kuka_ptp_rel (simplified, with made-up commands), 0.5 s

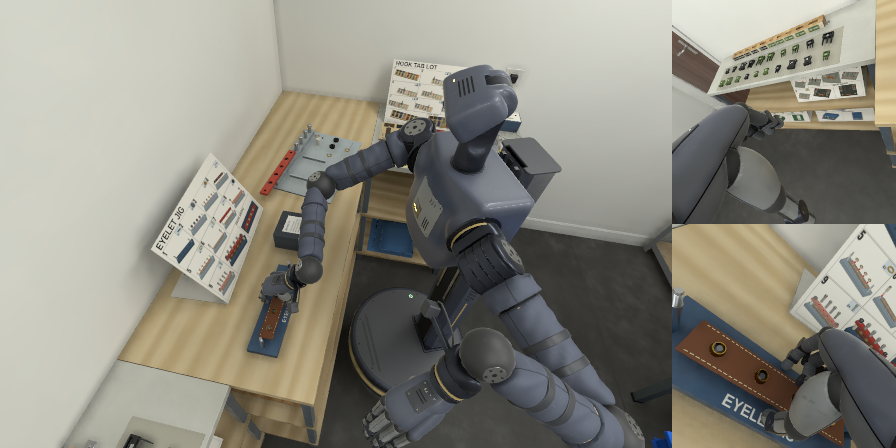R joints 63 4 -86 84 26 -95 98, 547 46 41, 1 -1 -100, 94 -35 1, 33, tips 15 13 124, 15 80 125, 6 44 73, -10 41 64, -21 39 58. L joints 127 111 -91 136 -98 94 -144, 327 442 316, 0 0 -100, -97 -26 0, 96, tips 15 12 123, 21 -106 124, 4 -106 125, -13 -107 122, -28 -104 102. Torso joints 698. Base. Camera 475 560 990, -13 -64 -76, -98 17 2

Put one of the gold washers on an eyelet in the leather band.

R: PTP_REL {A1 1.72, A2 0.23, A3 -0.05, A4 1.31, A5 1.74, A6 -1.18, A7 0.33}
R: GRIP(33.6)
R: SET_ring({ring_x 0.1, ring_y -0.1, ring_z 1.5})
R: SET_little({little_x -0.3, little_y -0.1, little_z 1.0})
L: PTP_REL {A1 0.04, A2 -0.09, A3 0.09, A4 -0.08, A5 0.09, A6 0.10, A7 0.00}
